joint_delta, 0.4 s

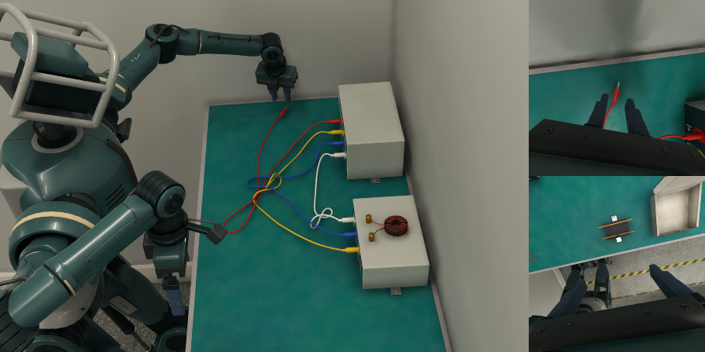R joints 3 116 29 125 -50 98 -136, 281 -307 357, 0 0 -100, 0 -100 0, 110. L joints 85 71 -102 61 84 -67 63, 470 635 66, 9 23 -97, 94 -35 0, 30. Torso joints 407. Base. Camera 491 -1168 1344, -4 75 -66, 100 -1 -8

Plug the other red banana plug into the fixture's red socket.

L447475501462517550494500 B500500500
